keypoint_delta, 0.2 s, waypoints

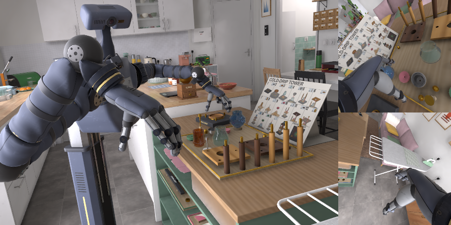R -60 197 524, 0 100 0, 97 0 -25, 96, tips 15 -12 123, 21 106 124, 4 106 125, -13 107 122, -28 104 102. L 225 356 1403, 0 100 1, -89 0 45, 96, tips 15 12 123, 24 -106 124, 6 -106 125, -10 -40 66, -21 -39 60. Base. Camera 496, -2 24 97, 100 9 0

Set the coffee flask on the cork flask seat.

R500500500 L494494448506500508496500490t500500500i500500500m500500500r500500500l500500500 B500500500
